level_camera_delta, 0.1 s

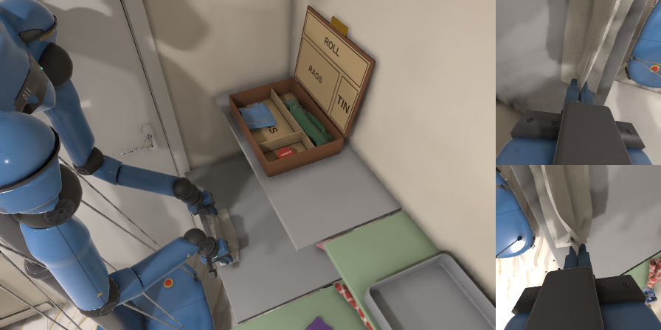R -135 1152 550, 37 92 15, 87 -39 30, 6. L -203 1153 755, 36 92 14, -87 39 -30, 7. Base. Camera 1196, -4 75 65, 100 5 0

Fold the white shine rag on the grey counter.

R497503499500500499494 L498503499500500498500 B500500500
